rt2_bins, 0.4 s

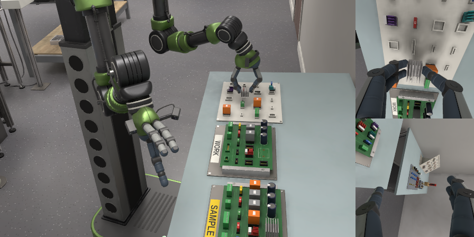R 459 -582 258, 67 -62 -41, 30 -28 91, 126, tips 0 -75 146, 12 74 147, -12 74 147. L 447 118 70, -3 -7 -100, 98 22 -4, 26, tips 0 21 145, 12 -21 147, -12 -22 147. Base. Camera 775 -1138 787, -37 75 -54, 91 40 -8

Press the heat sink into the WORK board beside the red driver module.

0 128 128 128 128 128 128 0 128 128 128 128 128 128 128 128 128 160 60 136 128 129 128 233 128 128 128 128 128 128 128 128 128 128 128 128
